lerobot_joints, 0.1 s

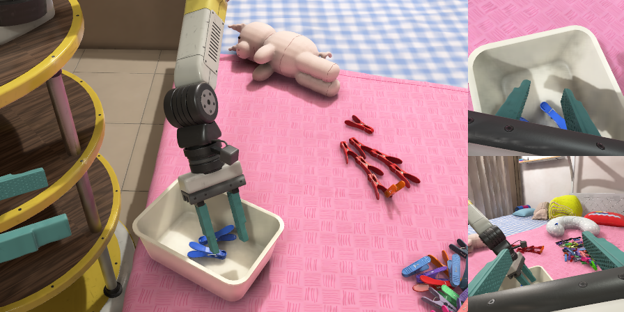R joints 32 59 12 120 77 67 -12, 516 -14 880, 23 97 -7, 95 -21 22, 110. L joints 82 97 47 117 26 -40 52, 514 272 567, 51 -14 -85, -26 -96 0, 50. Camera 952 -124 1298, -55 51 -66, 68 73 0
{"right_j1.pos": 31.5, "right_j2.pos": 59.3, "right_j3.pos": 12.0, "right_j4.pos": 120.4, "right_j5.pos": 77.1, "right_j6.pos": 67.2, "right_j7.pos": -11.7, "right_grip.pos": 100, "left_j1.pos": 82.4, "left_j2.pos": 96.7, "left_j3.pos": 47.4, "left_j4.pos": 117.1, "left_j5.pos": 25.5, "left_j6.pos": -39.8, "left_j7.pos": 52.3, "left_grip.pos": 45}

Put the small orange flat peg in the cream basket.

{"right_j1.pos": 31.5, "right_j2.pos": 59.3, "right_j3.pos": 12.0, "right_j4.pos": 120.4, "right_j5.pos": 77.1, "right_j6.pos": 67.2, "right_j7.pos": -11.7, "right_grip.pos": 100, "left_j1.pos": 82.3, "left_j2.pos": 96.7, "left_j3.pos": 47.4, "left_j4.pos": 116.9, "left_j5.pos": 25.6, "left_j6.pos": -39.6, "left_j7.pos": 52.3, "left_grip.pos": 45}
